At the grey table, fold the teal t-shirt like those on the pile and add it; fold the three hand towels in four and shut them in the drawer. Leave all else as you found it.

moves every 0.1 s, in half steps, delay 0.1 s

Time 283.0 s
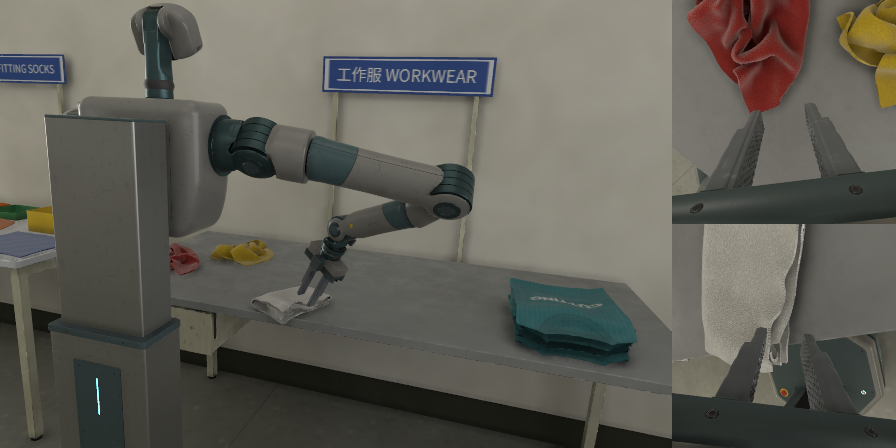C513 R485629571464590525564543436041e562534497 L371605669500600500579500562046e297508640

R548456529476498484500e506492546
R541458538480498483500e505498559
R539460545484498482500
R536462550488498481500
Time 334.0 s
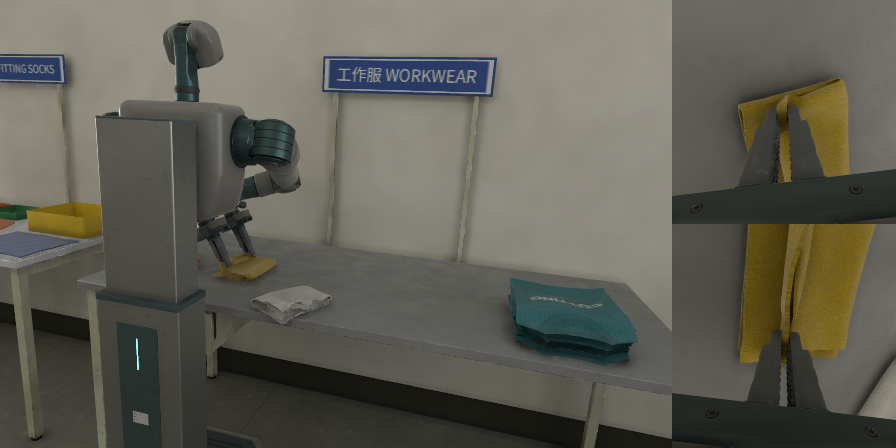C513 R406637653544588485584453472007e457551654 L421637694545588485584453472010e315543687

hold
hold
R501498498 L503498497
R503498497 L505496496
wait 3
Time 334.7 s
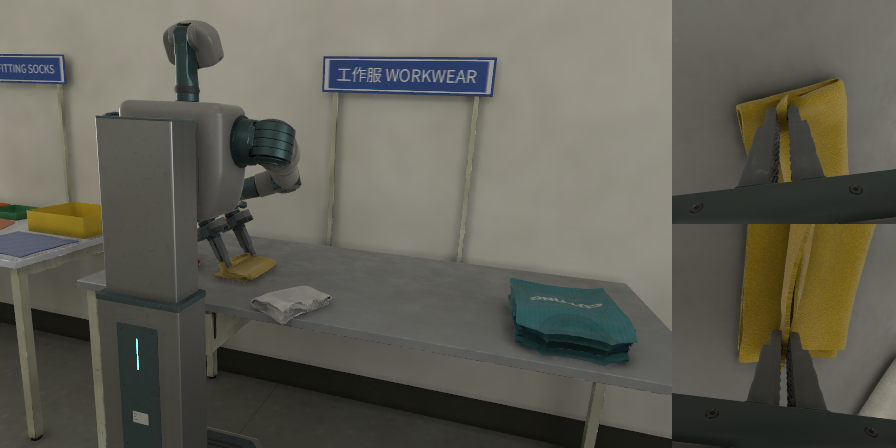C513 R407637653544588485584453472007e457551654 L421636694545588485584453472010e315543687

L501498498
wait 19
R501498498500500500515 L501498498500500500512
hold
hold
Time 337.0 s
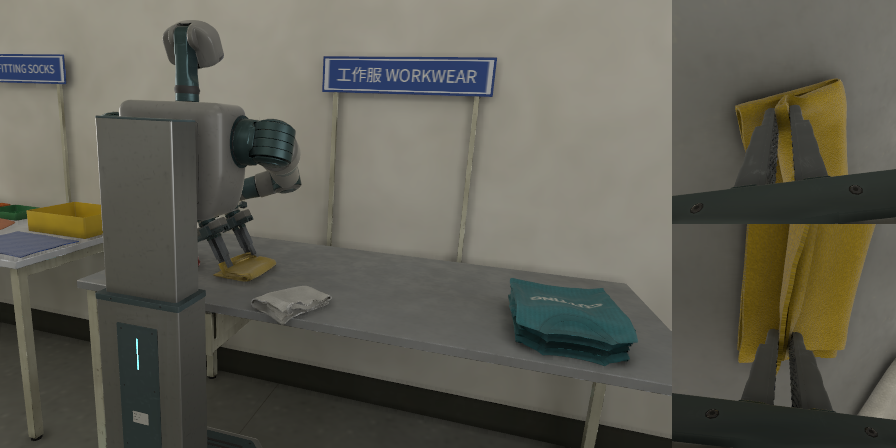C513 R407636653544588485584453472022e457551654 L421636694545588485584453472022e315543687

hold
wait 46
R498498499502500501505 L498498499503500503505
R490496501504500505500 L490496501504500507500e508486506
R482494501503500511509 L482492503505500511508e509476508
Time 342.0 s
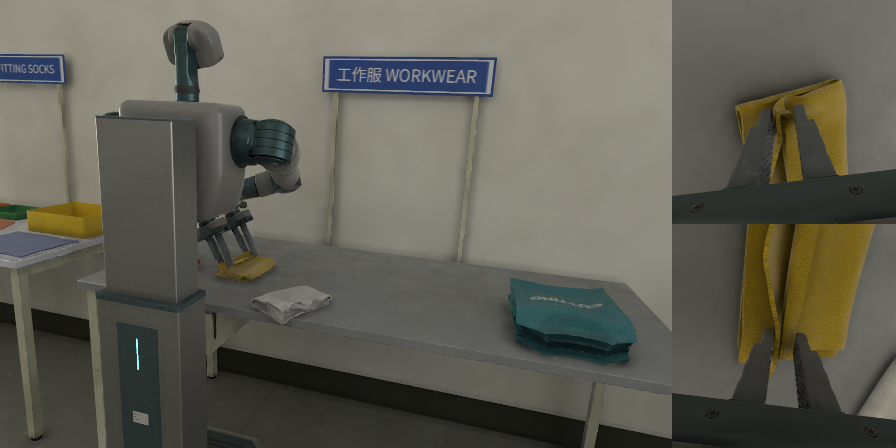C513 R406636653544589485584453472027e457551655 L421636694544589485584454472027e316542687

R476490503505500515500 L475490506505500515500
R470490505506502521500 L469490507506500519500
R465490508509502524500 L467490508508500525500
R466492510510500526506 L462492507510500526506
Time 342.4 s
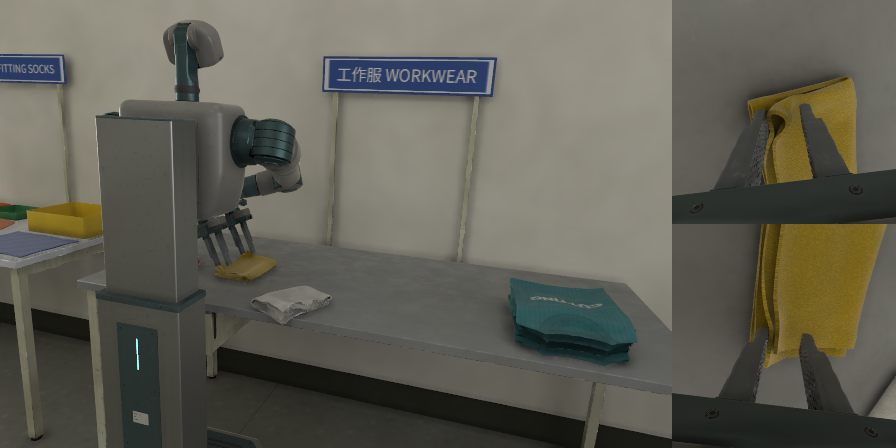C513 R402635654535593488588462470035e460550655 L416635695536593488588462471035e317537689

R465490508511500528500 L465490508511500528500
R467486508511500528500 L467488508511500528500
R471482507508500527500 L473480506508500527500
R476472505507500523500 L476472505507500523500
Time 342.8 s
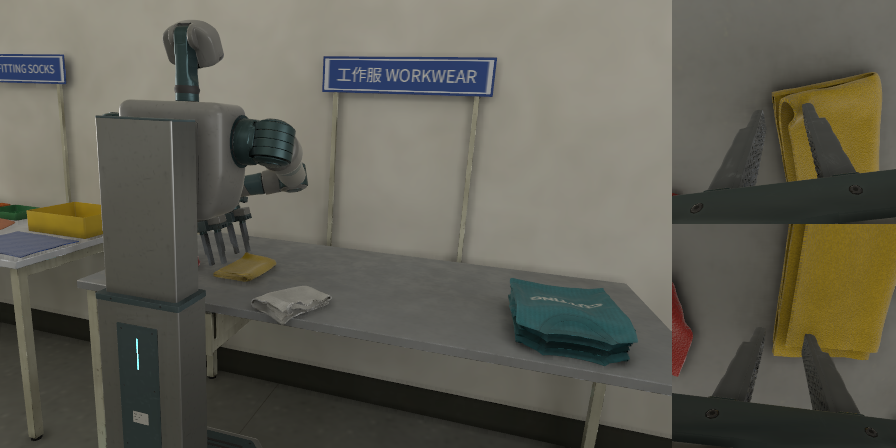C513 R396634656520598493593479469041e466550655 L410634697521598493593478469041e321531691

R481462506506500519500 L480460504506500521500
R484452503505500515503 L484452503505500517503
R488446502504500513500 L486446502505500515500e519456507
R491448498503500511500 L490448501504500513500e516458506
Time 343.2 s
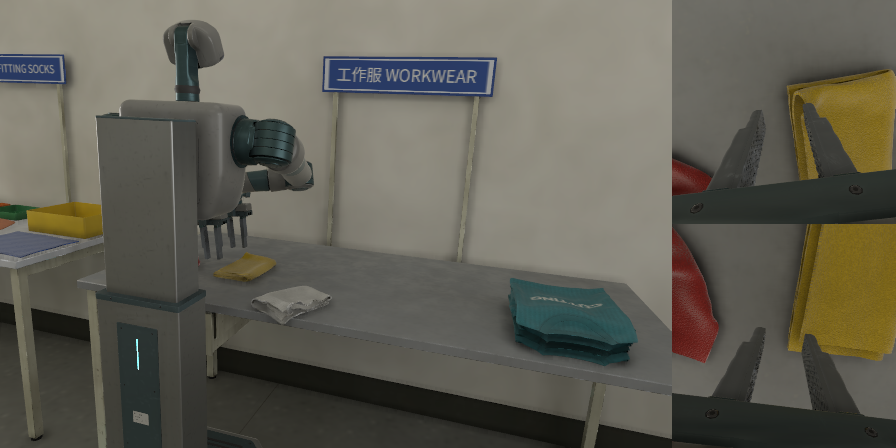C513 R393628657510599496594489468043e469548655 L407628698510599497594489468044e323526692

R494454500503500510500 L493454498503500510500e518462505
R498466499502500508500 L498466499502500508500e511478503
Le507486502
hold
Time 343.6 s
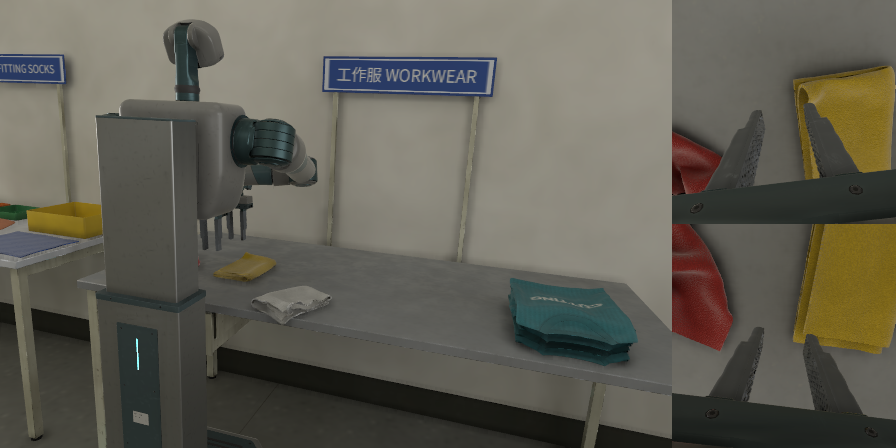C513 R391620657504600498595496468044e473544655 L406620699504600499595496468044e326519693

hold
L501496498
hold
hold
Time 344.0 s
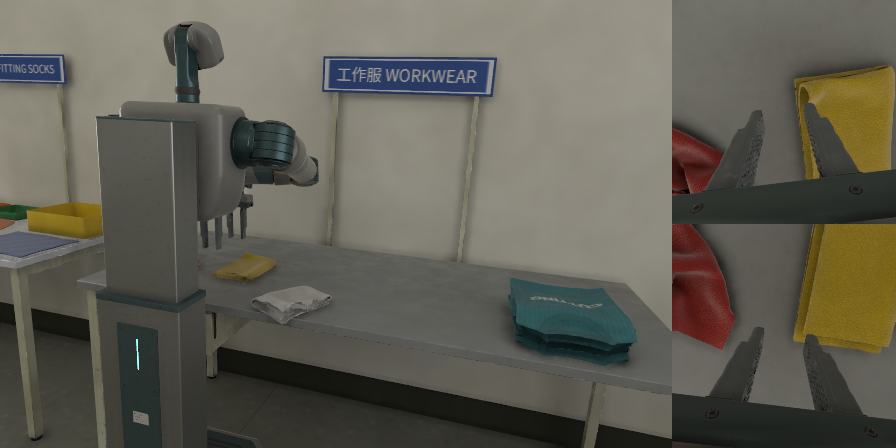C513 R391620657503600498595496468044e473545656 L406620699503600499595497468044e326518693

hold
R503498497 B499501500
R506498498 B499502500
R510498499 B499504500
R512498498 B498504500
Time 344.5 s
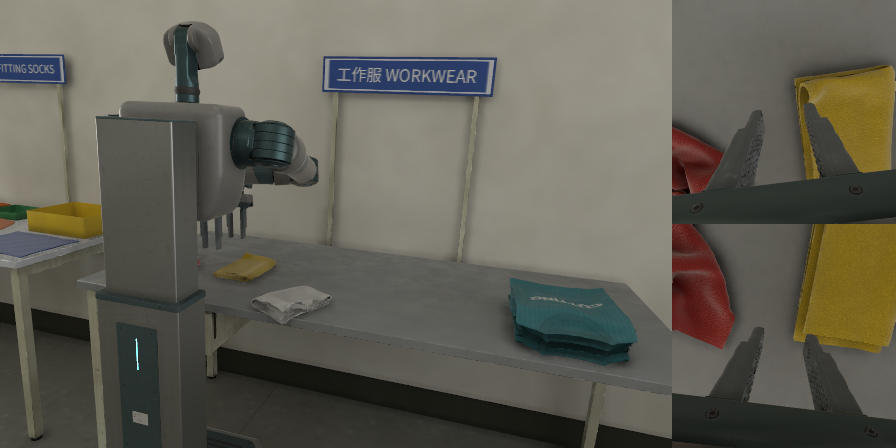C513 R391620657503600498595496468044e473545655 L405620698503600499595497468044e325518693

R513498500 B497505500
R516498499 B497506500
R519498501 B497507500
R521498502 B497507500
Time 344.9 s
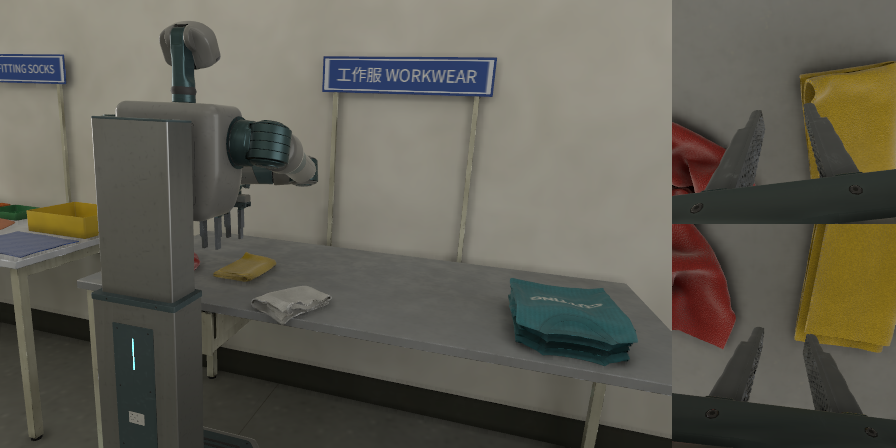C513 R391620657503600498595496468044e473544654 L402620698503600499595497468044e322518692

R523498501 B496508500
R525498501 B496509500
R525498501 B496510500
R528498502 B495510500
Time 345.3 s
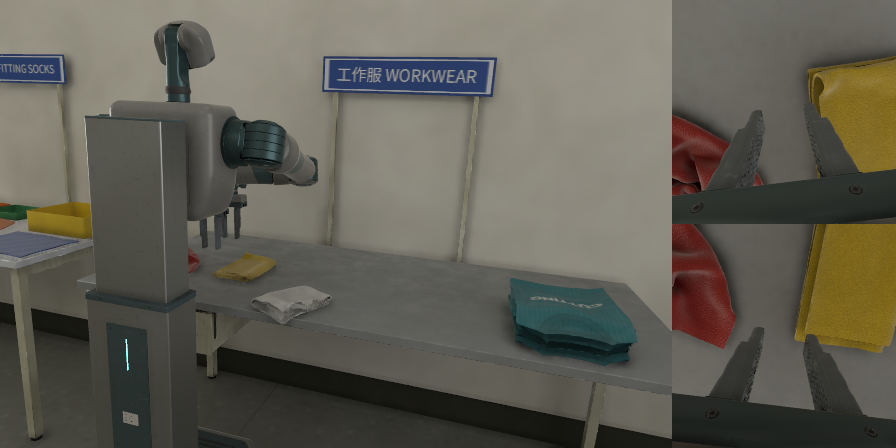C513 R391620657503600498595497468044e472544654 L399620698503600499595497468044e319518692

R530500503 B494511500
R534498502 B494512500
R534498502 B495512500
R535498504 B494513500
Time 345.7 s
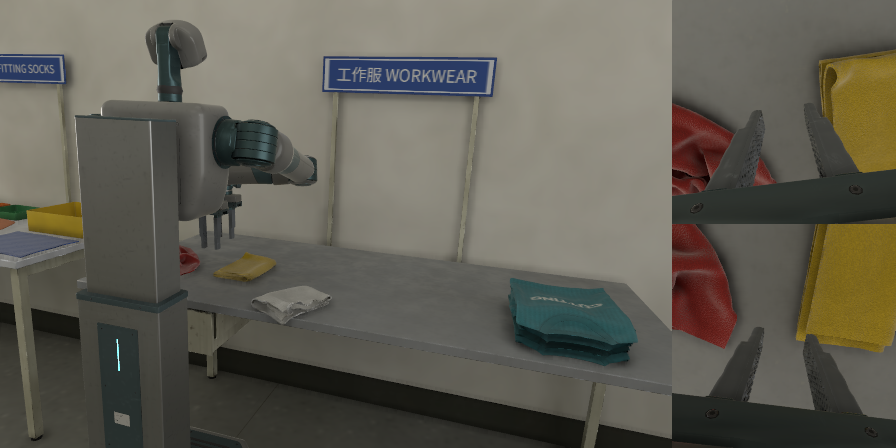C513 R390620657503600498595497468044e472544651 L393620697503600499595497468044e313518691

R537498505 B494513500
R539498503 B493514500
R540498502 B493514500
R540498502e536488489 B493515500
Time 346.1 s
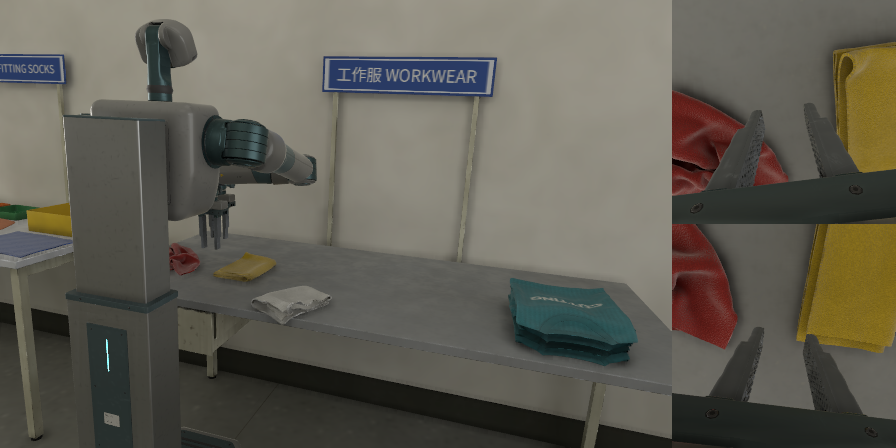C513 R390620657503600498595497468044e471543649 L388620696503600499595497468044e308518690

R541498504 B493515500
R541500504 B493515500
R543500504 B493515500
R545498503 B493515500
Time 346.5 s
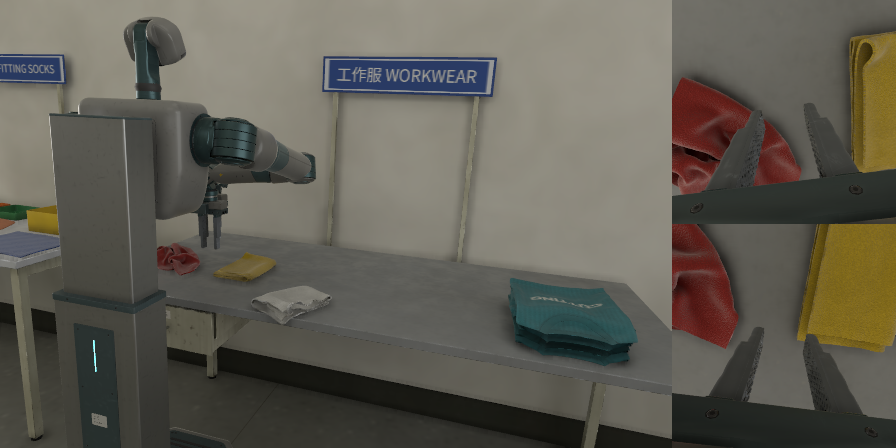C513 R390620657503600498595497468044e471541645 L380620695503600499595497468044e299518688

R543498504 B493515500
R543498504 B493516500
R543498504 B492516500
R543498506 B492516500
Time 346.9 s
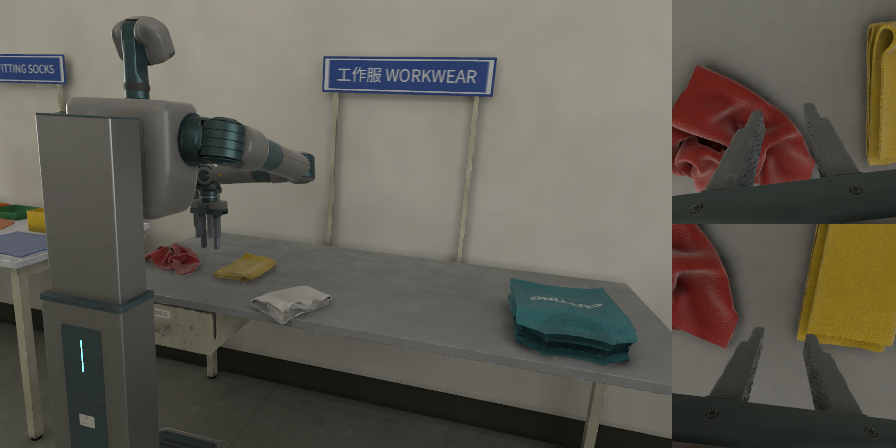C513 R390620657503600498595497468044e470540642 L372620694503600499595497468044e292518687

R543498504 B493515501
R543498504 B493515500
R541500504 B493515500
R541500504 B493515500
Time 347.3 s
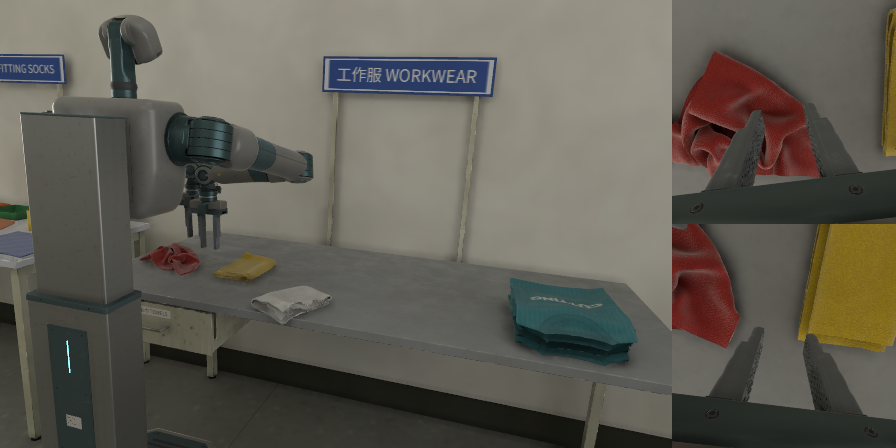C513 R390620657503600498595497468044e469539637 L365620692503600499595497468044e284518686

R539498505 B493514500
R539498505 B493514500
R539498503 B494514500
R539498503 B494513500
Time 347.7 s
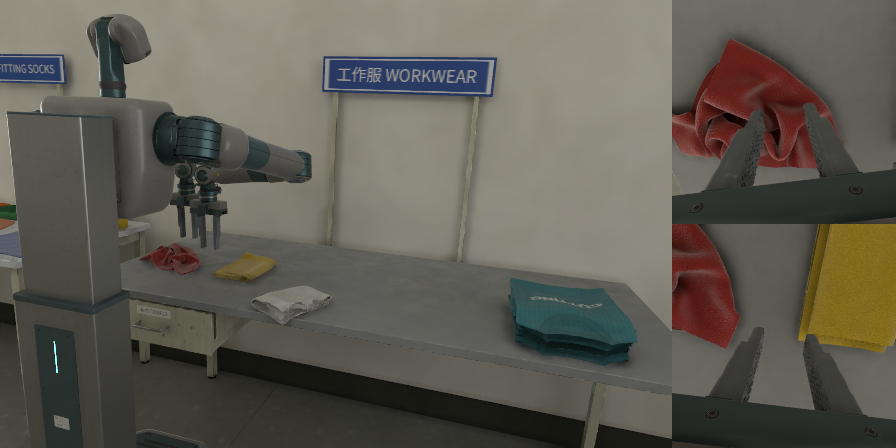C513 R389620657503600498595497468044e468539634 L359620691503600499595497468044e279518685

R537498504 B494513500
R535498504 B494512500
R532498503 B494511500
R530498503 B495511500
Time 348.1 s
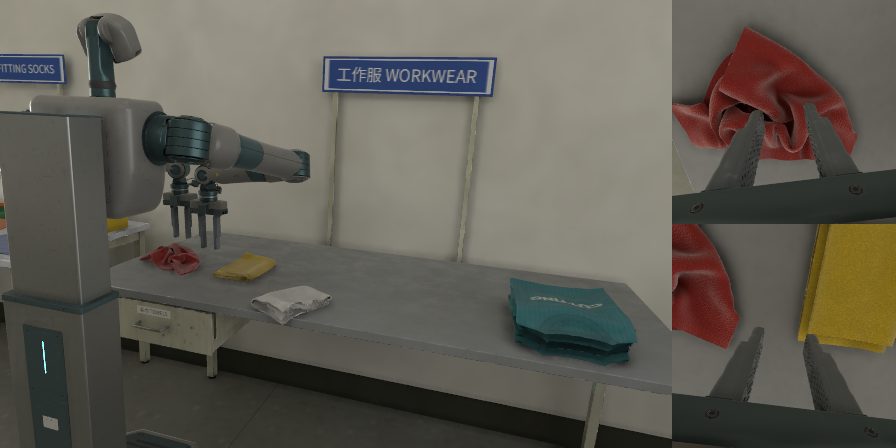C513 R390620657503600498595497468044e466538630 L353620691503600499595497468044e273518684

R530498501e519490488 B495511500
R526498503 B495510500
R523500501 B496508500
R523498499 B497508500
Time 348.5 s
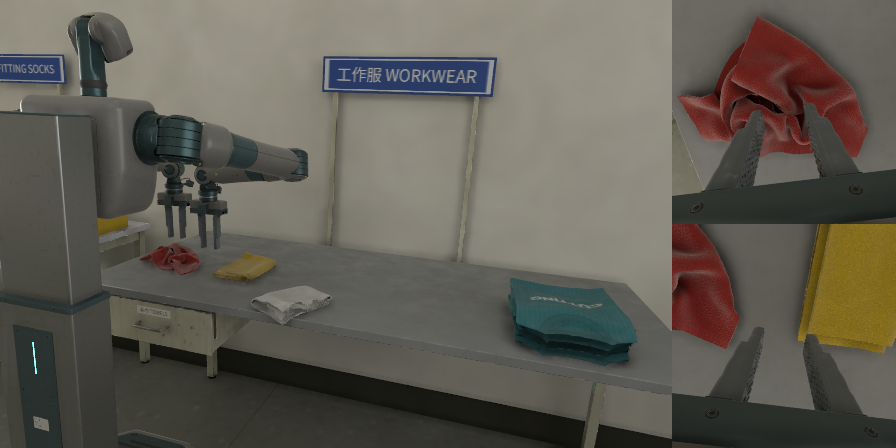C513 R389620657503600498595496468044e465536627 L347620690503600499595497468044e267518683

R521500500 B497507500
R519498501 B497506500
R515498500 B497505500
R515498500 B497505500
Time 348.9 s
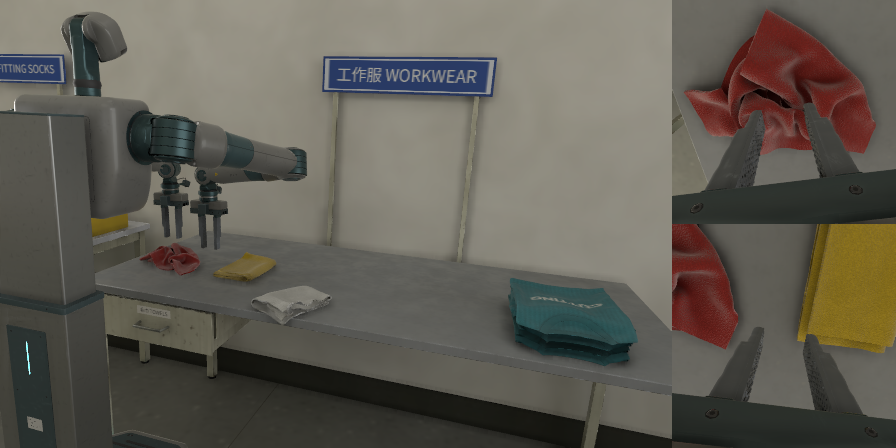C513 R390620657503600498595497468044e464536624 L344620689503600499595497468044e264518683

R510498499 B498504500
R508498500 B499503500
R506498500 B499502500
hold
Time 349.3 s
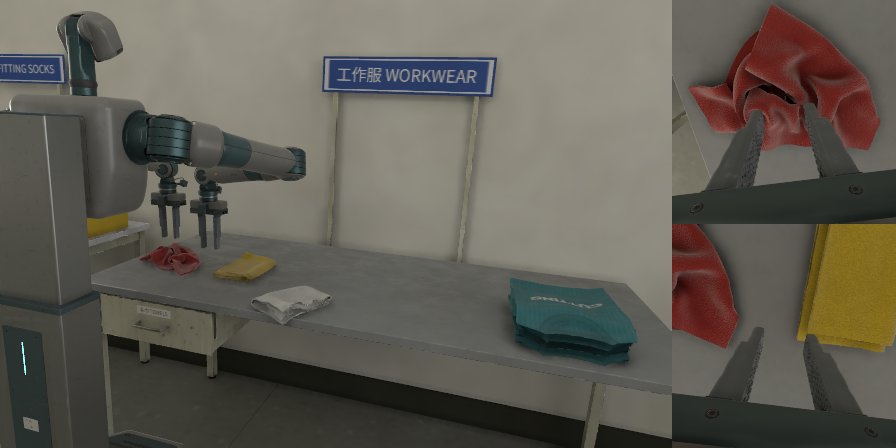C513 R390620657503600499595497468044e463536624 L342620689503600499595497468044e263518683

hold
R501498498
hold
hold
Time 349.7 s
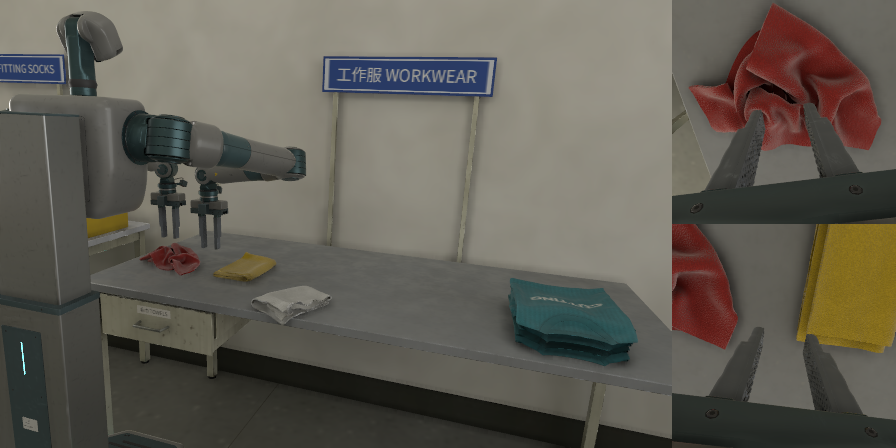C513 R390620657503600498595497468044e463536623 L342620689503600499595497468044e262518683

hold
R495498497 L497494497498496499503
R490498495500502500500 L493490496495492497500
R484500494500504500500 L488484495494488493500
R481500493501506502500 L486482494491484492503
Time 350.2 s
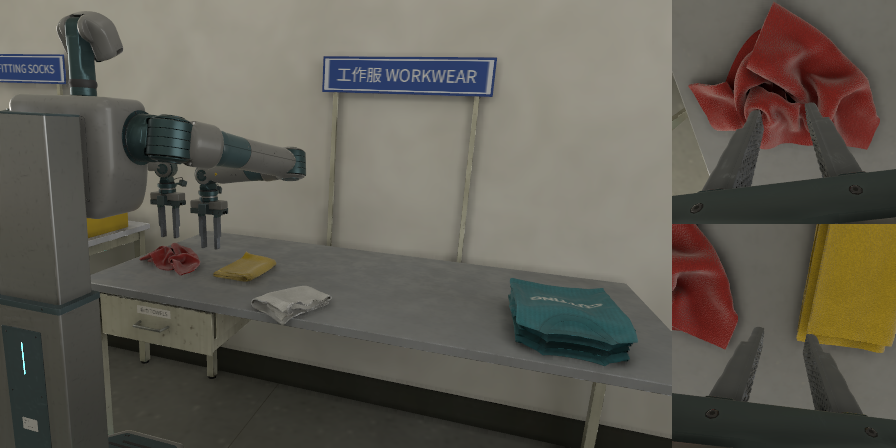C513 R389620657503600498594497467044e463536624 L342619689504600497596495471047e260518682

R477502492501506502500 L483478493489480491500
R474504491502506501500 L483474493486478489503
R472506490502506501500 L481472493484476488500
R472506490502508501500 L479470494484474488503
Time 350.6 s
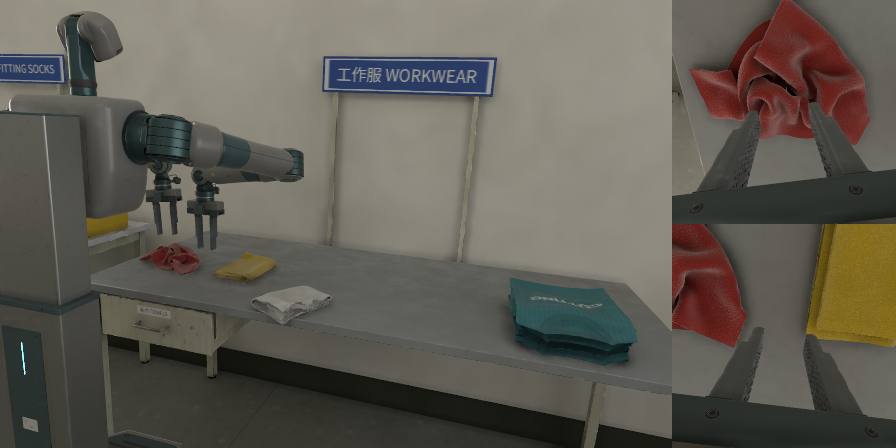C513 R385620656502600499593498464044e461538625 L339615688510599491598488483053e252518680

R470508492501508502500 L475468493483470486500
R470508490501510502500 L477464492483468486503
R468510491501510502500 L474464491481468485500
R470512490501510502500 L475462493479468485503
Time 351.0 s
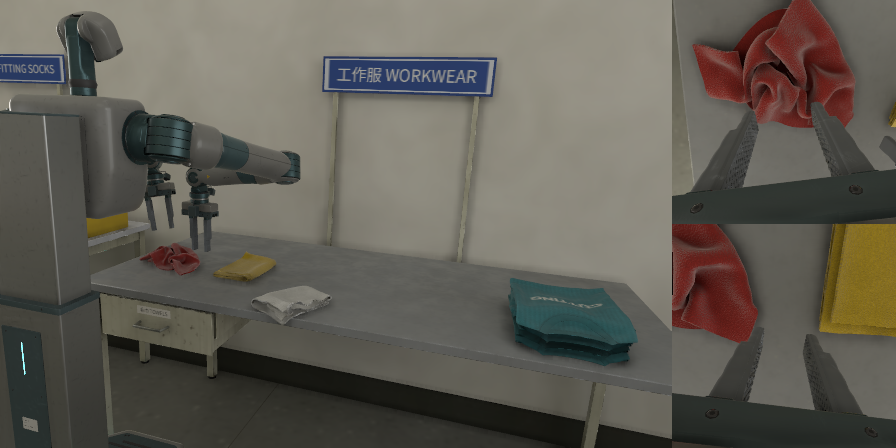C513 R380622655501600499591499459044e458540627 L335610687521597485598480502059e241518677

R470514492501510502500 L474462491479466485500e440500474
R473516494502510501497 L475460493479466485504
R474516495502508501500 L475458493480466483500
R475518495503508503500 L473458494478466484503
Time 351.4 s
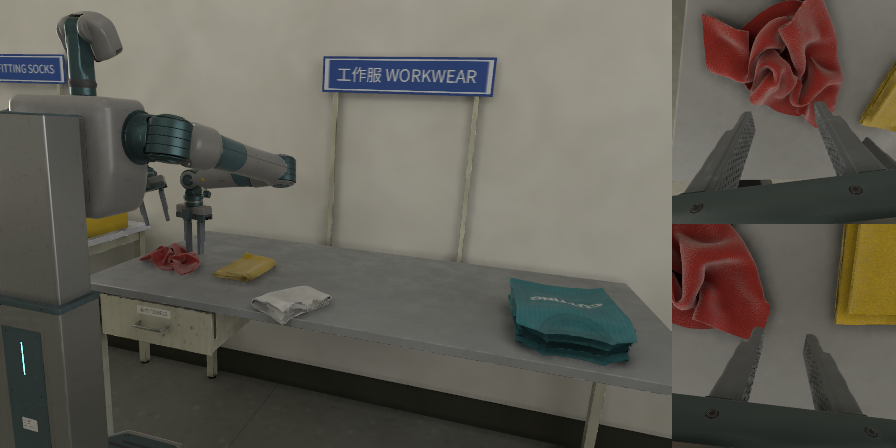C513 R376624654500600500589499454041e455543628 L331604686531593479594473521066e233518673

R476518497503508503500 L473458494478466484500
R478520496503506503500 L475460495479466485503
R480522498501506504500 L475460495481466485500
R482526497502504506500 L478460496481468485503
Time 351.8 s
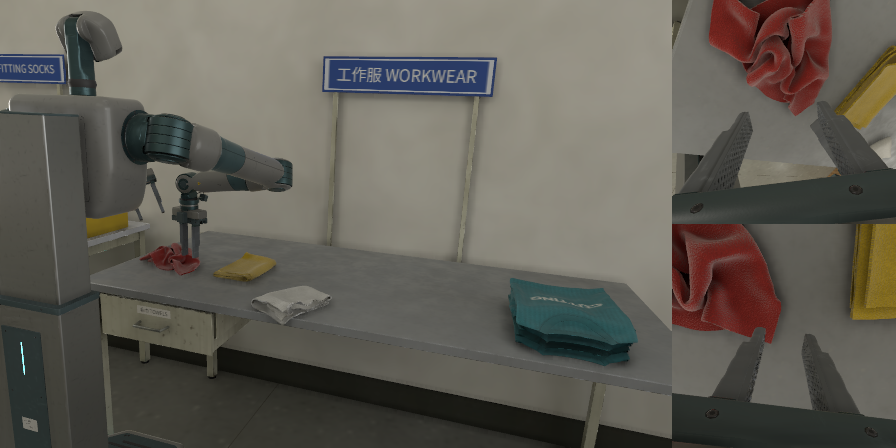C513 R371628654499600501587502450041e452547629 L326597685546585475583468546072e219519665

R482526497504504505500 L478462496483470486500
R484526496504504505500 L480464496483472486500
R487524498503504503500e493518498 L480468496484472488500e461498468
R489524499503504503500e494512500 L482470495484474488504
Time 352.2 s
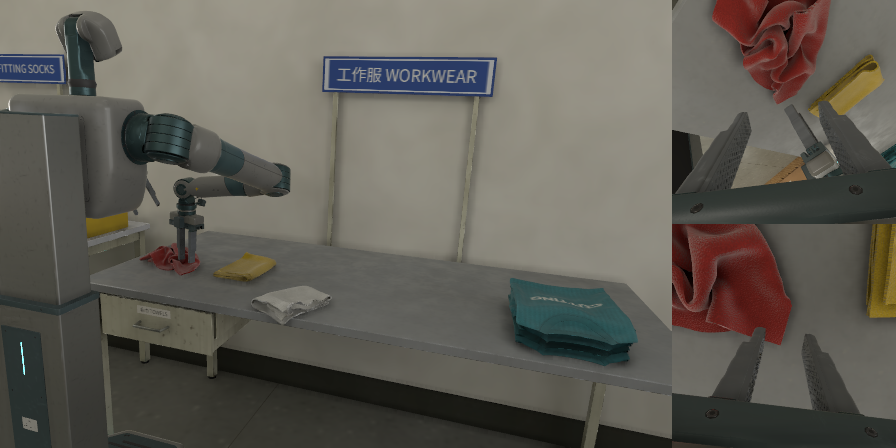C513 R368633653496600503585505448041e451551628 L322591685557578477570467563075e210520658

R490520501503504503500e494512500 L484472496486478489500
R492518500 L487474498489480491500
R493516498501502504500 L489478497489484493500
R495514497 L491482498492488494500
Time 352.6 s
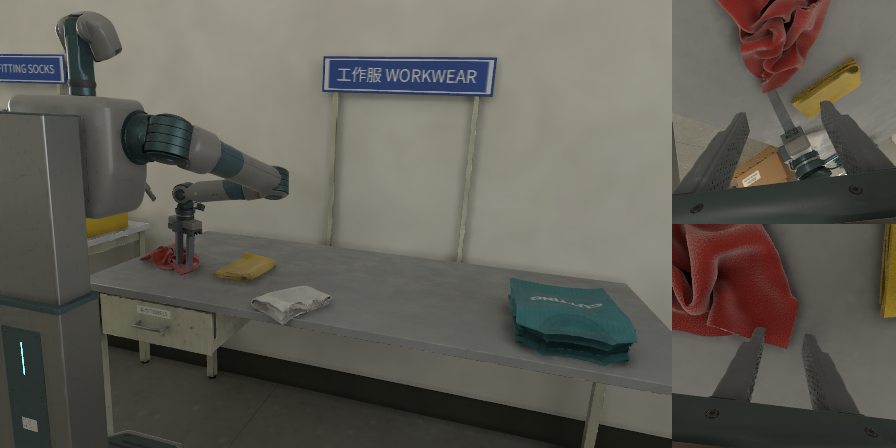C513 R366636654495600504584506446041e450553628 L319587685564573478560469574079e206519654

R498508499501502502500 L495490497494492495500
hold
hold
R501498498
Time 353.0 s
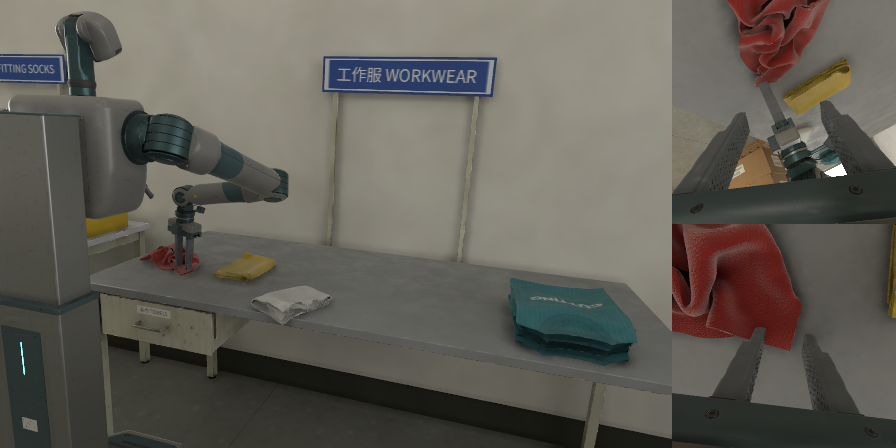C513 R365638654494600504584507446041e450555627 L318585685568571480555470578079e203520651

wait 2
R501502498500502500500
R502508499500504500500
R504514501500508500500
R504518501500510500500
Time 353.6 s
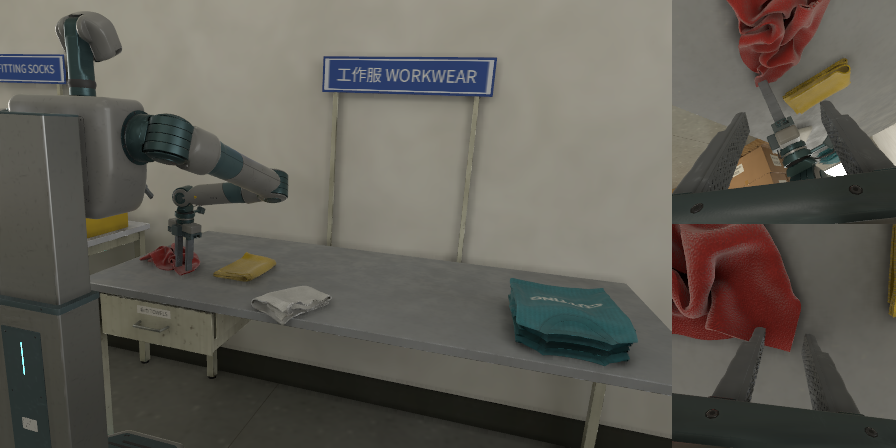C513 R366640654494600504582507444041e449555627 L318585685568571480555470578079e203520651

R504520501500510500500 L501496498
R502520499502508499500
R501518498502506499500
R501516498
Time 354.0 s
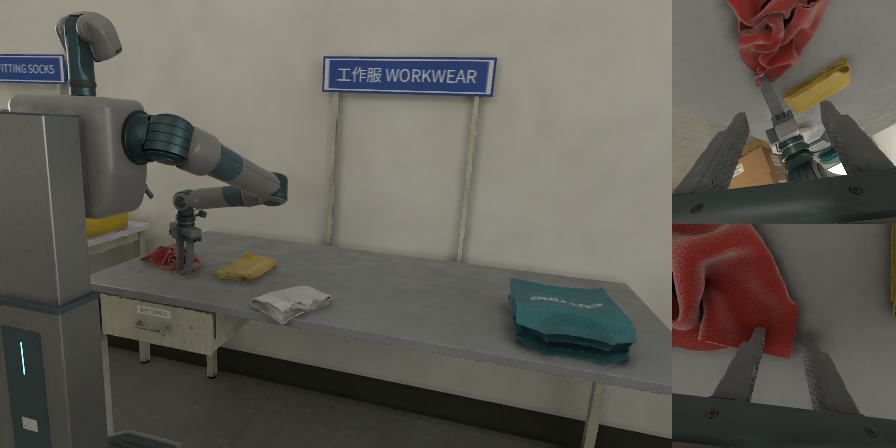C513 R366643655494600505579507440041e449558626 L318585685568571480555470578079e203520651

hold
hold
hold
R500502500501500502495
R498502501501500502490
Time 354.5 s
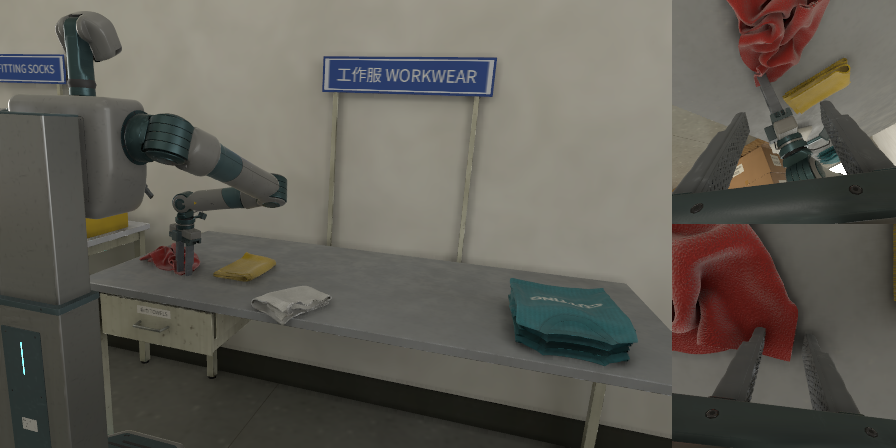C513 R366644654494600505579507439039e449559626 L318585685568571480555470578079e203520651

R497502503
R495502504503500503493
R493502504
R494502502503500503495
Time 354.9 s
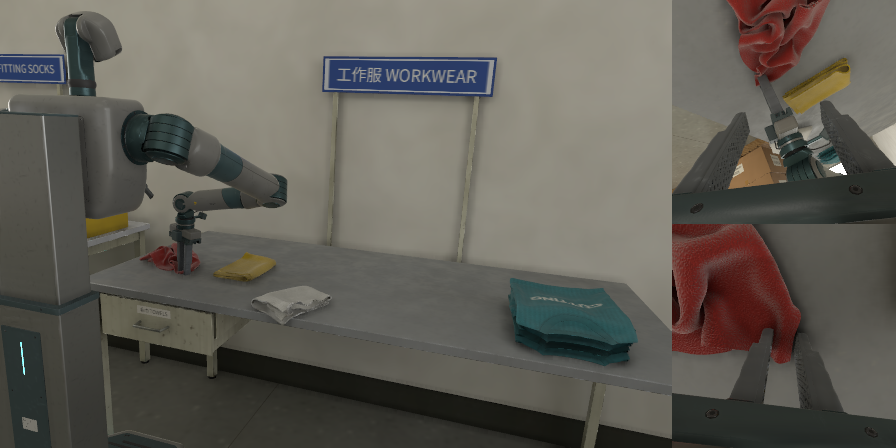C513 R365644655493600506579509439024e449559625 L318585685568571480555470578079e203520652

R492502502504500505500
R494502502504500505495
R495502504504500505500
R495502504504500507495
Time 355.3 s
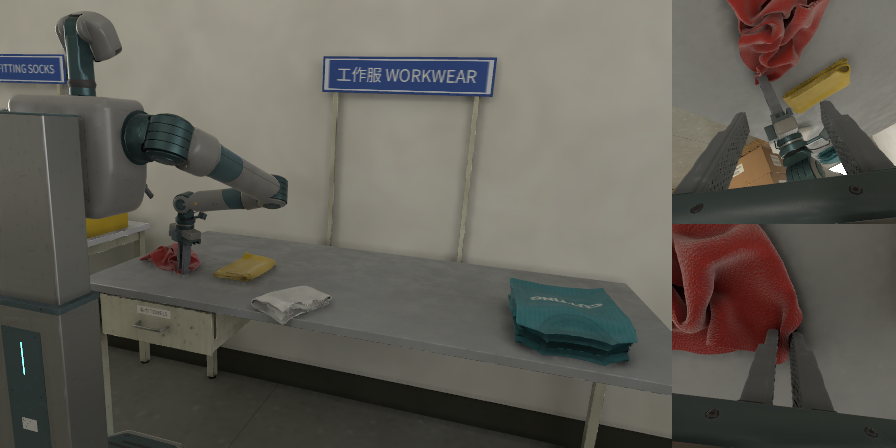C513 R364644656491599508579512439014e450560625 L318585685568571480555470578079e203520651

R493502504507500508500
R494502502507500508500
R496502501506500507500
R496502501504500505495
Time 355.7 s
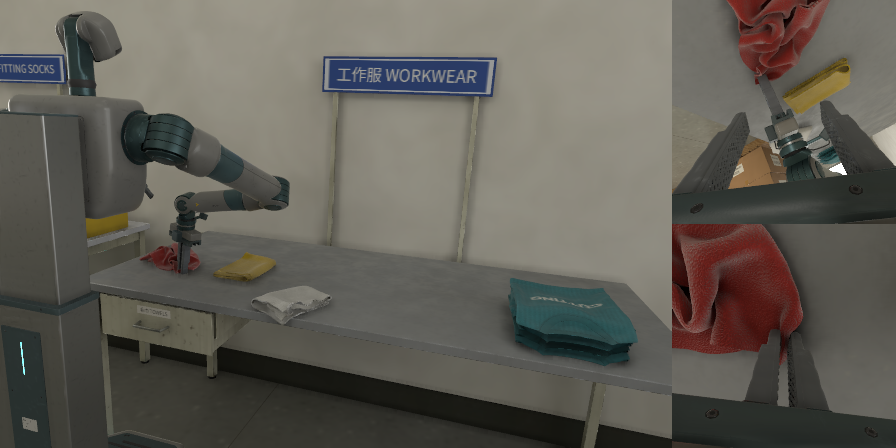C513 R364644657487599511578517440009e452561623 L318585685568571480555470578079e203520652

R496502501503500503495
hold
R501502498500500500500
hold
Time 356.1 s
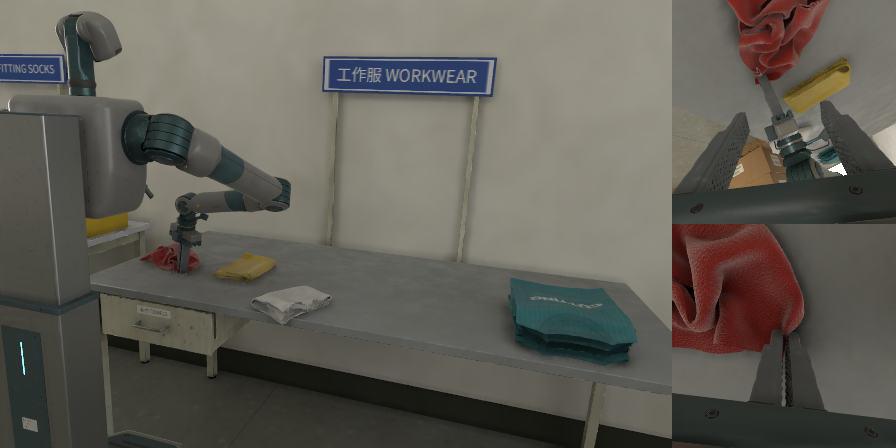C513 R363644657485598512578519440005e452561622 L318585685568571480555470578079e203520651

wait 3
R501492498499498498500
R502482499499496496500
R502470499497494497500e493472519
R501460502496494495500
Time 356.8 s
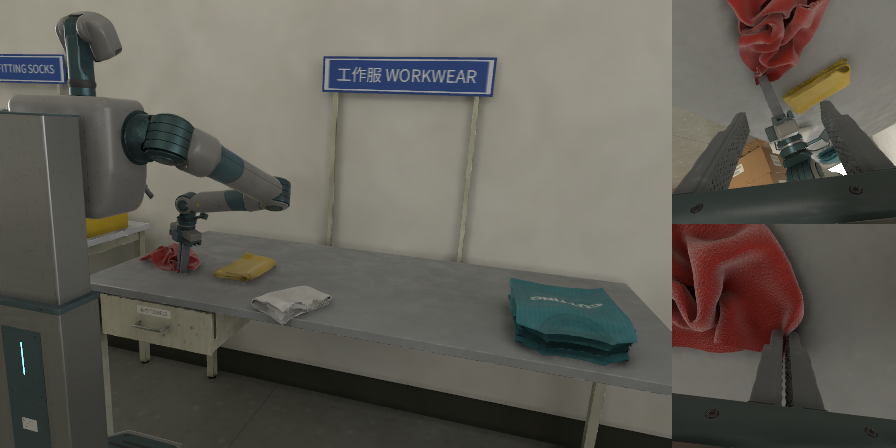C513 R363643657486598511579518441005e452559623 L318585685568571480555470578079e203520651

R501454502496492495500
R501448502496492493500
R502442501496490493500
R502438499496488493500
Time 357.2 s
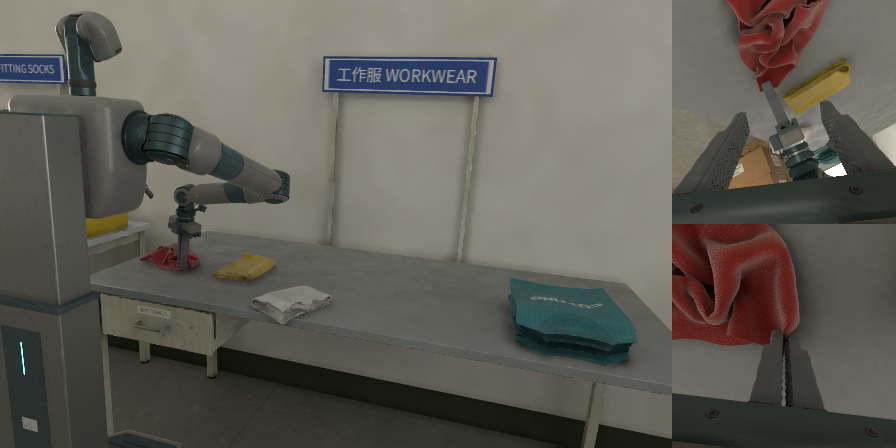C513 R363635658489599509582514444005e450553627 L318585685568571480555470578079e203520651

R502432499496484493500
R502428499498478492500
R502424499498474494500e496438522
R504420501498470494500
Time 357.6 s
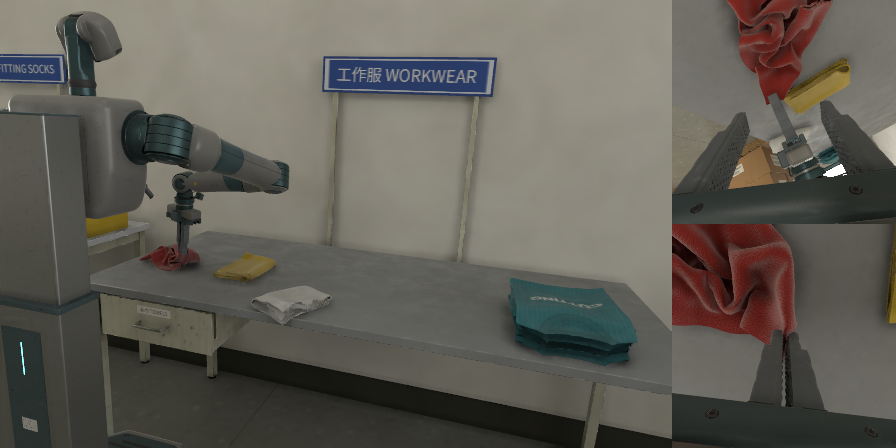C513 R363623658492599506587510452004e449544631 L318585685568571480555470578079e203520651

R504416501499468496500
R504412501499466496500
R504410499499464496500
R504406499498464494500
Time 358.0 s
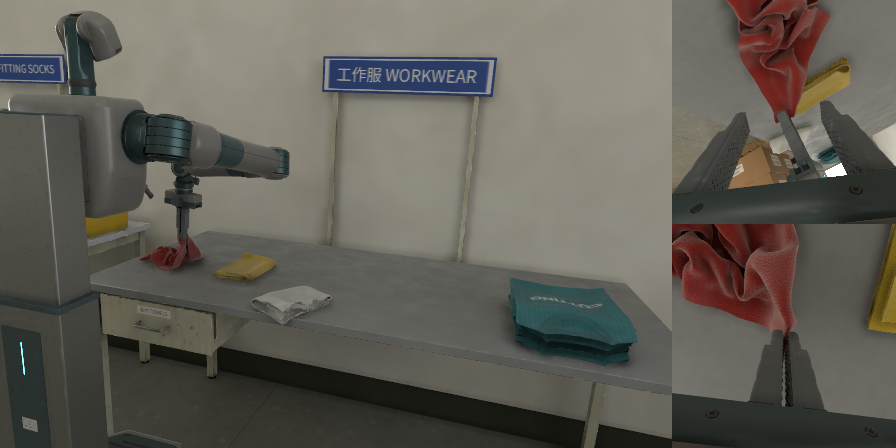C513 R364609659493600504595508470004e450533634 L318585685568571480555470578079e203520651

R504404499498462494500
R504402499498462494500
R503402497498462494500
R503400497498462494500e490426507 Le503500503
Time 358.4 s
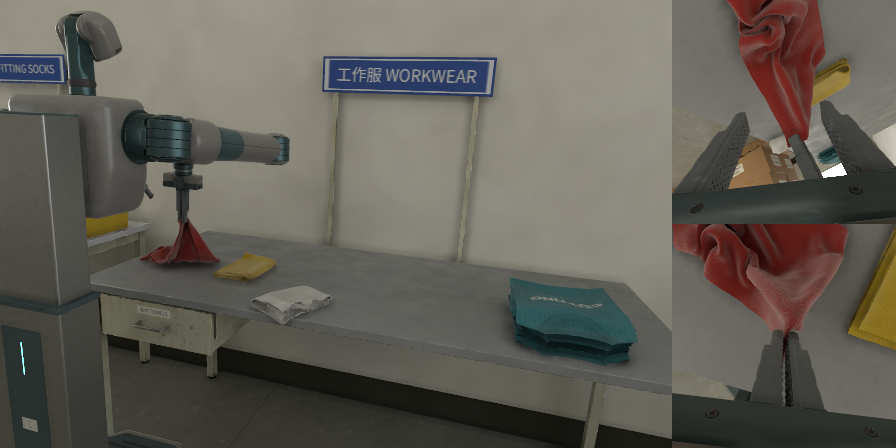C513 R364593659496600502600504491004e449521636 L318585685568571480555470578079e203520651

R503398497498460494500
R504398499496460495500
R503398497497458497500
R505398496499458496500
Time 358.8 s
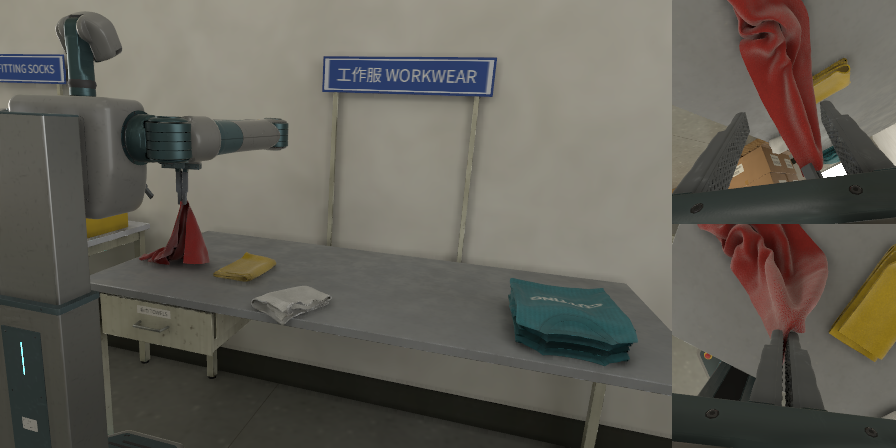C513 R364578659498600501599501512004e447512636 L318585685568571480555470578079e203519651

R505398494499456498500
R505398494499456498500
R504400493500456500500
R503402491500456500500
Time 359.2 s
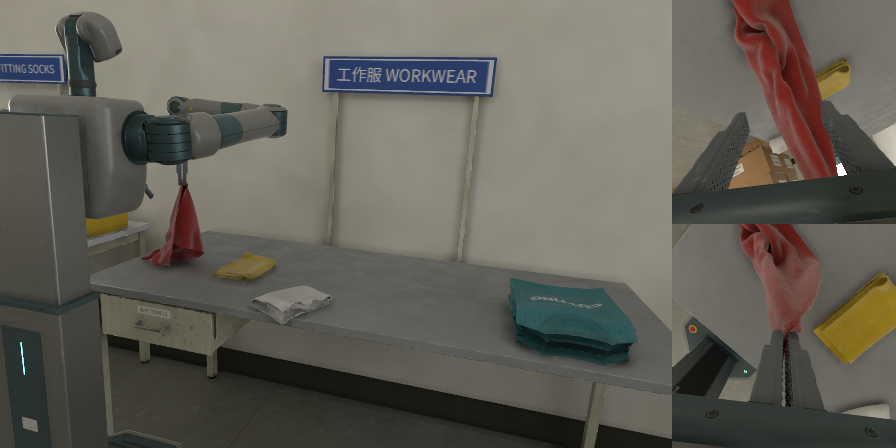C513 R365559659500600500592500539004e446499635 L318585685568571480555470578079e203519652

R503404489500456500500
R505404488500458500500e494436487
R505406488500458500500e496424480
R507408488500460500500e497426478
